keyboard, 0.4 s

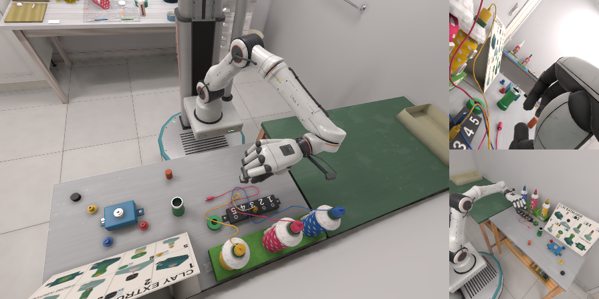R 152 586 292, -55 82 -15, -76 -56 -33, 12, tips 24 43 155, 25 91 156, 9 62 105, -14 58 93, -30 55 85. Base. Camera 698, 11 81 57, 99 -13 0

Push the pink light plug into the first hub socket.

> a14 f5 w2 k9 e12 l6 x1
